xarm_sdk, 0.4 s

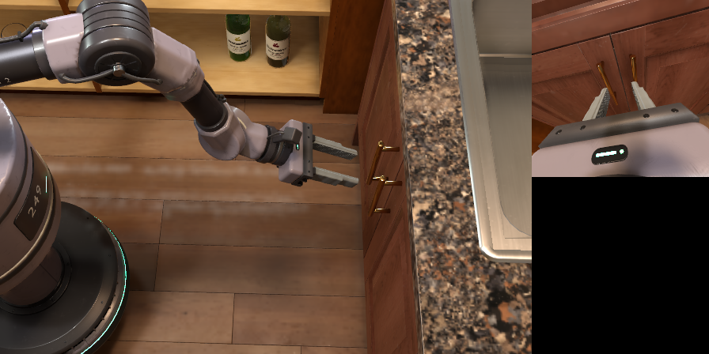R 723 108 659, 88 1 -47, 1 -100 0, 49. Camera 581 -466 1753, -1 45 -89, 100 3 0
arm.set_servo_cartesian([723.4, 107.7, 659.2, 179.5, -62.1, 0.9])
arm.set_gripper_position(378)

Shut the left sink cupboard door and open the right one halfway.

arm.set_servo_cartesian([765.4, 68.6, 626.2, 179.4, -62.0, 0.9])
